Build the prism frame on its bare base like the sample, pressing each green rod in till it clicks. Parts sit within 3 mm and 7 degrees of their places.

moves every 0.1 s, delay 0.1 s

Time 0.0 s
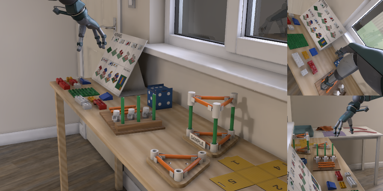C516 R448556622500600500567500574096t515488623i521606624m504606625e372496533

hold
B505500500
B517500500
B533500500
B546500500
B553500500
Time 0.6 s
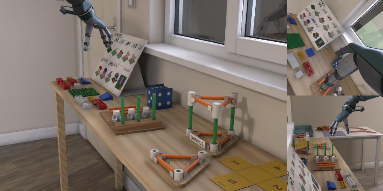C516 R457556624501600500567500574096t515488623i521606624m504606625e378496535

B554500500
B548500500
B538500500
B523500500
hold
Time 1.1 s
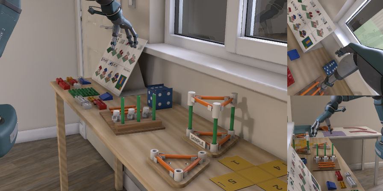C516 R482556630500600500567500574096t515488623i521606624m504606625e404496541

hold
hold
hold
hold
hold
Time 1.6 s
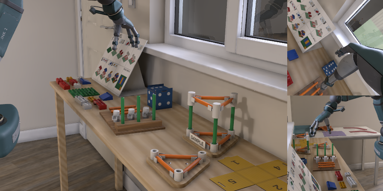C516 R482556630500600500567500574096t515488623i521606624m504606625e406496541

hold
hold
hold
Ri501500500
Rm501500500
Ri502500500m502500500
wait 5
R502504490500502500500t500509501i501488501m500491500
R505509479500503500500t500511501i501485501m500488500
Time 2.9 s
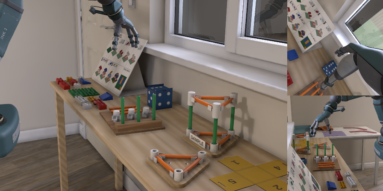C516 R482556630500600500567500574096t515488623i523605624m506606625e405495540

R508513466500505500500t500514501i500487500m500488500
R510517458500507500500t500512500i500489500m500488500
R511518454500508500500t500512500i500488500m500488500
R511518453500509500500t500512500i500487500m501488500
R512518452500509500500t500511500i500495500m501488500
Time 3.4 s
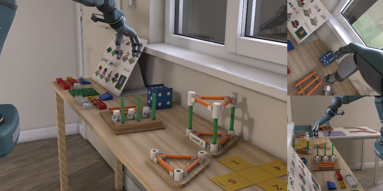C516 R486563613500600500574500567066t515506624i524585625m506588625e402492533

R512518452499509500500t500504500i500496500m500495500
R512517452499509500500t500503500m500495500
R512517451500510500500t500499500i500499500m500499500
R512517451500510500500t500503500i500498500m500497500
R512518452499510500500i500499500m500499500
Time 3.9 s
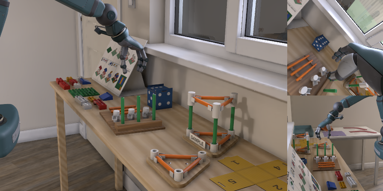C516 R492573588500600501585499553048t515515624i524577625m507577625e399490525

R511518456499509500500t500504500i500498500m500498500
R510518462499508500500t500501500i500500499m500500499
R507516474500505500500i500501500m500501500
R504513486500503500500i500501500m500501500
R502507494
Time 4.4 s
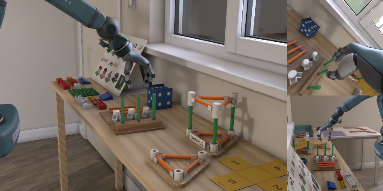C516 R497583568500600500592500540044t515518625i524576625m507576625e400489522

hold
hold
hold
R499510499499499500500t500505500i500495500m500495500
R498521499
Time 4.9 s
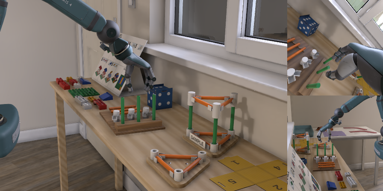C516 R497585567500600500592500539044t515517625i524576625m507577625e401490522

R499532500t500505500i500495500m500495500
R499537500t500505500i500495500m500495500
R500539500i500495500m500495500
R500536500t500504500i500495500m500495500
R500527500t500505500i500495500m500495500
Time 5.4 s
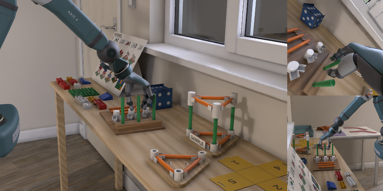C516 R497603566500600500592500539029t516525625i524568625m507568625e409493525

R500516500t500505500i500495500m500495500
R499507499t500505500i500495500m500495500
Rt499505500i500495500m500495500
R500500500t499505500i500495500m500495500
Rt500505500i500495500m500495500
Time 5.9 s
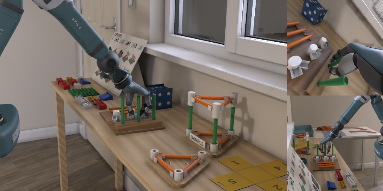C516 R497609566500600500592500539014t515532625i524561625m506561625e414495527

Rt500505500i500495500m500495500
Rt500505500i500495500m500495500
Ri500494500m500495500
Rt500504499i499498499m500499499
Rt501508497i499497498m500498498
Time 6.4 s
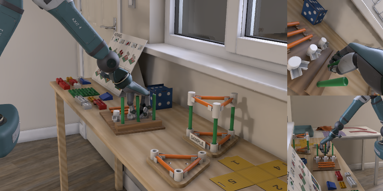C516 R497609566500600500592500539005t515535625i525555626m507555626e414495527

R500499500t501512496i498496498m499496497
R500489500t501511496
R500478500t501511497i499494498m499494498
R500470499
R501467495500501500500t501510497
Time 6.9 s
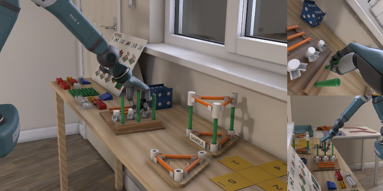C516 R497603566500600500592500539003t515538624i524556626m506555625e411493526

R505471481500505500500i498494498
R510478466500508500500
R513487455500510500500
R514493449500511500500
R514497447500512500500
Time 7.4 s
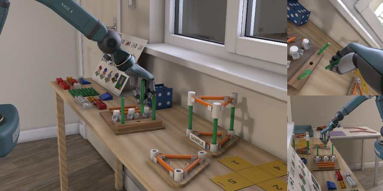C516 R501591551500600500596500528003t515538624i524556626m506554625e404490520

R515499446500512500500
R515501445500512500500
R515501445499512500500
R515502445499511500500
R514504445499511500500
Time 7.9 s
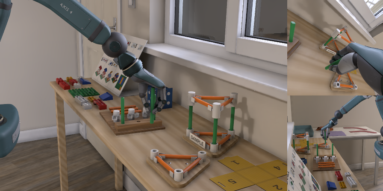C516 R509591524500600500600500506003t515538624i524556626m506554625e406491515

R514504445500511500500
R514505445500511500500
R515505445500511499500
R514506446499510499500
R513507446499509500500
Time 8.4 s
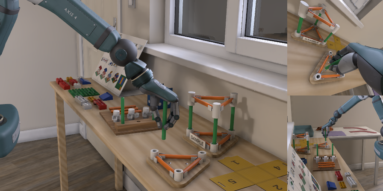C516 R517593496500600500599500485003t515538624i524556626m506555625e413493508

R513509447500509500500
R513510450500509499500
R511510456500507499500
R507510469499505500500
R504509481
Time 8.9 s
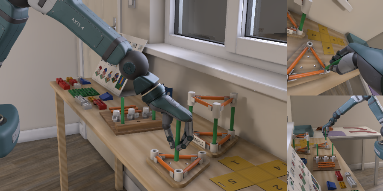C516 R524598472500600500595500470003t515538624i524556626m506555625e423499500

hold
R500501497500501499500
hold
hold
R500506499499500499500
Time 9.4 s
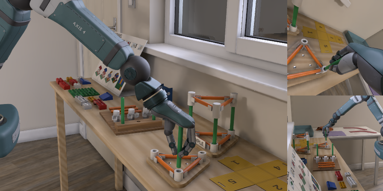C516 R525600469500600500595500468003t515538624i524556626m506555625e425501498

R499511499500501498500
R499515500500501498500
R500516500
R501516500
R500516500
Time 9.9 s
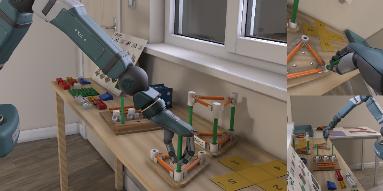C516 R525607468503600500595497468003t515538624i524556626m506554625e427503497

R499517500
R499521500
R500518500
R499514500
R499510500
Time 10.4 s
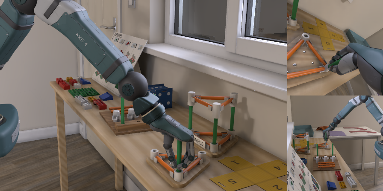C516 R525609468504600499595496468002t515536625i524554625m506551624e429504496

R499505501
R499502501
R499500501
R500499500
hold
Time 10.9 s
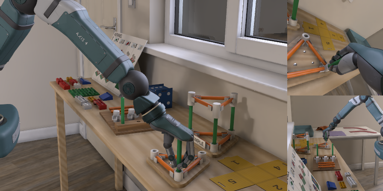C516 R525609468502600500595498468002t515537625i524555626m506552624e428504496

hold
R500499500t501508497i499496498
R500498500t500503499i500499499m500499499
Rt500499500i500501500m500501500
R500497500t500497500i500503500m500503500
R500495501t500495500i500505500m500505500
R500490501t500485499i500515499m500518500
R499478501t500488500m500516501
R500465501t500493500i500509500
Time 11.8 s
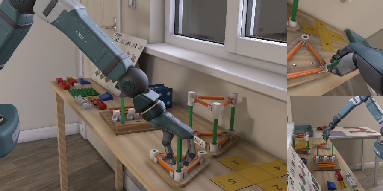C516 R525606468503600500595497468015t515530625i524562625m506559624e427503497

R500454503m501504501
R501451507500499500500
R502457521500496501500i500499500
R504467537500493501500
R504478548500491501500
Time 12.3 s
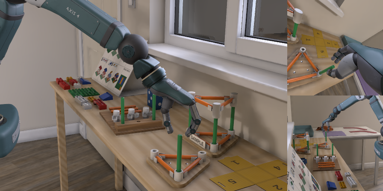C516 R525584472503600500595497470033t515523625i524571625m507571625e418496501

R503485553500490500500
R501491555500489500500
R500496556500489501500
R498499557500489501500
R497500557501490501500
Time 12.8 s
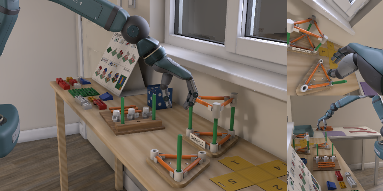C516 R526576499502600500599498489033t515523625i524570625m507571625e414493509

R495501557501490500500
R494503557500489500500
R492504557500489500500
R491505557500489501500
R490506556500489501500
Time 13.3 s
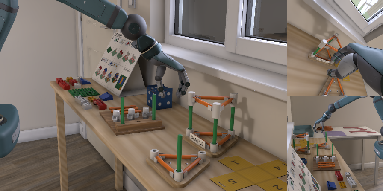C516 R523578529501600500600499509033t515523625i524570625m507571625e412493515

R489508556500489500500
R487509555500489500500
R485510554500489501500
R484512551500490501500
R485513545501491500500
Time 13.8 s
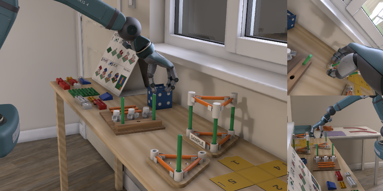C516 R516582557500600499596500529033t515523625i524570625m507571625e412493522

R488511532501494500500
R492509519500497500500
R496505509
R499502504500500500500
R500500501500500500500
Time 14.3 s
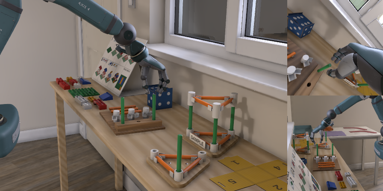C516 R511587571500600500592500539033t515523625i524570625m507571625e413494526

hold
R499501500t500506500i500495500m500495500
R499509500
R500519500i500495500m500494500
R501529500t500505500i500495500m500494500
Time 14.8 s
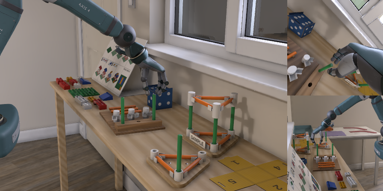C516 R511590571500600500592500539024t515528625i524566625m507567626e413495527

R501534500t500505500i500495500m500494500
R500535500i500495500m500494500
R500531500t500505500i500495500m500494500
R500523500t500505500i500495500m500494500
R500514500t500505500i500495500m500494500
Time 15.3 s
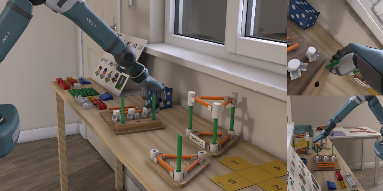C516 R511607572500600500592500539009t515534625i524559625m507558626e421499530

R499507500t500505500i500495500m500494500
Rt500503499i499499499m500499499
Rt500507497i499498499m499498498
R500500500t501511496i498496498m499497497
R500489500t501511496
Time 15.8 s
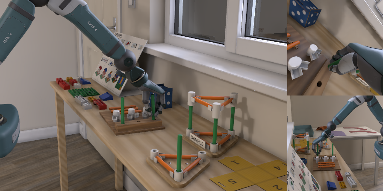C516 R511609572500600500592500539004t515537624i524557625m506554625e423500531

R500477500i499494498m500495498
R500468498
R501466494500501500500
R503471478500505500500m500496498
R506478461500508500500
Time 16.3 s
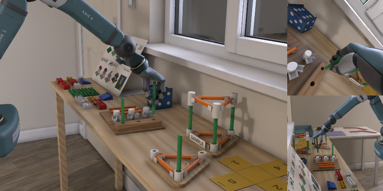C516 R511596570500600500593500538002t515538624i525557625m506554625e417497528

R510487451500510500500
R513494447500511500500
R516499445500511500500
R518501445500511500500
R520503445500511500500
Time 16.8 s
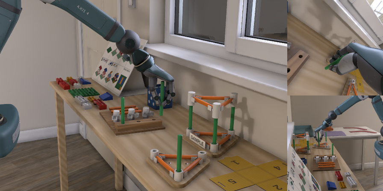C516 R518591544500600500598500519002t515538624i525557625m506554625e414494520

R522504446500511500500
R524505447500510500500
R526507448499509500500
R528508450499509500500
R529509452500509499500t501509497i498493497
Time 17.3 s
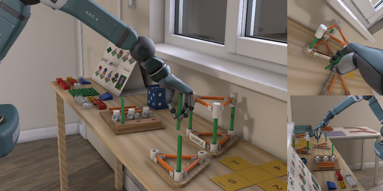C516 R531594517500600500600500500002t515538624i525557625m506554625e423498513

R529511456500508499500
R527512462500506500500
R520511473499504500500
R511509484
R504505493500501499500
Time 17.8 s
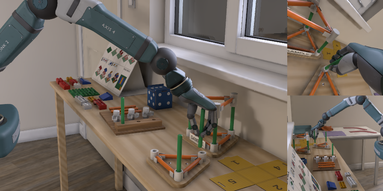C516 R544599498499600500599501488002t515538624i524557625m506554625e436507507

hold
R500500499
hold
hold
R500504499500501498500
R499509499501502497500
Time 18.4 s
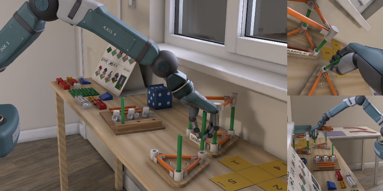C516 R545600497500600500599500488002t515538624i524557625m506554625e437509506

R499514499
R500516500500500499500
R500518500
R500517500
R499518500
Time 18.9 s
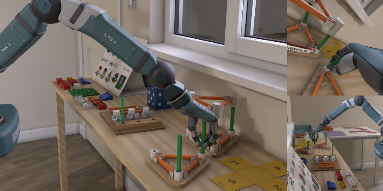C516 R545607497504600501599496486002t515538624i524556625m506553624e439510506

R500522500i498494498m500498500
R500518500i499496499m500498500
R500513500
R499509500
R499504502
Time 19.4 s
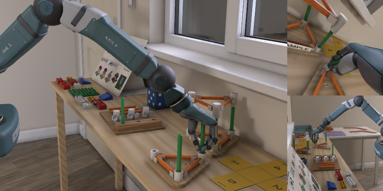C516 R545609496503600500599497487001t515536624i524556625m506550623e440512505

R499501502
R499498502
R500498502502502499500
hold
hold
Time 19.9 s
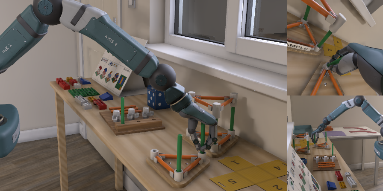C516 R544609496502600500599498487001t516538624i525558626m506550623e439511505

hold
R500499504t500508498i498494499
R500498504t500503500i499498500
Rt500499500i500501500m500501500
R500498503t500497499i500503499m500504500
R500496503t500495499i500505499m500506500
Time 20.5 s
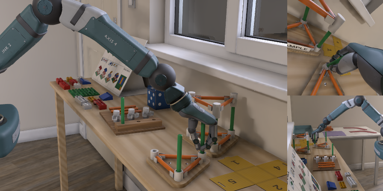C516 R544608496503600501599498486003t516537625i525559626m506550623e439511505

R500491504t500485500i501514499m500518501
R501478503t499488501i499510500m500517502
R501464502i499506500
R499453502500499500500i499500500
R496448503m500502500
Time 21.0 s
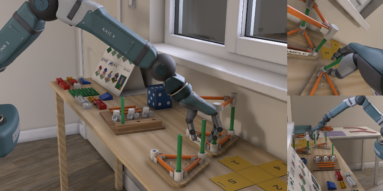C516 R545597497503600501599497486032t515524625i524571625m506569625e434506506

R489450510500498500500
R481457520500497501500
R473468530500495501500
R467478536500493501500
R464488539500492501500
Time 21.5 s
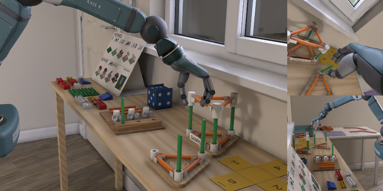C516 R537576505503600501600497491033t515523625i524571625m506570625e422498509

R463495540500492501500
R462500541500492501500
R462503542500491501500
R463506543500490501500
R463508543500490501500
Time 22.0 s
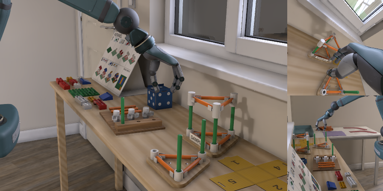C516 R514573527502600500600498508033t515523625i524571625m506570625e401489515

R463510542500490501500
R463512542500489501500
R463514542500489501500
R463516541500489501500
R466518539500489501500
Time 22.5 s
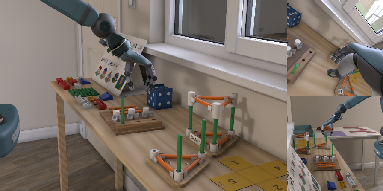C516 R496578546501600500597499525033t515523625i524571625m506570625e392487516

R471518535500490501500
R479516525500493501500
R487512516500496501500
R494507508
hold
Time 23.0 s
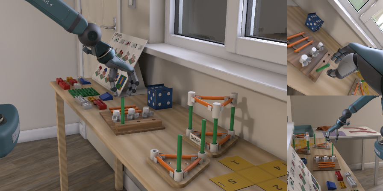C516 R483587561500600499592500540033t515523625i524571625m506570625e389487517

hold
hold
R500509501t500507500i500495500m500495500
R500519501
R501528501t500507500i500495500
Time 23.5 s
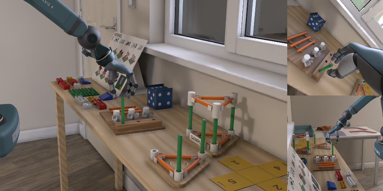C516 R482590561500600500592500540028t515526625i524568625m506568625e390487517

R501533500t500506500i500495500m500495500
R500535500t500505500i500495500m500495500
R500531500t500505500i500495500
R500523500t500506500i500494500m500495500
R500514500t500506500i500494500m500495500
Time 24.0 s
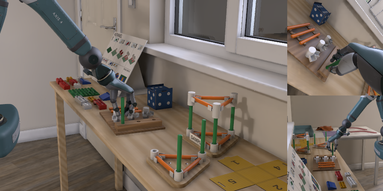C516 R483607561500600500592500540012t515534625i524561626m506561625e401490522

R500506500t500506500i500494500m500495500
R500502500t500501499i499494500m500498500
Rt500505498i499498499m500499499
R500499500500500500500t501509496i499497498m500498498
R500490500t501513496i499497498m500496498
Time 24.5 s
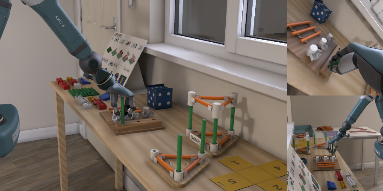C516 R483609561500600500592500540004t515538624i524556626m506558625e404491523

R500478500i499495498
R500469499t501510497
R502467495500501500500
R508471482500505500500
R514477468500509500500
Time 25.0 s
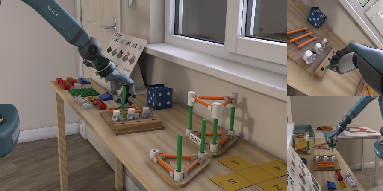C516 R483596560500600500592500539003t515540624i525556626m506558625e396488519

R518486458500512500500
R520494452500513500500
R522500449500513500500
R522503447499513500500
R522505447499513500500
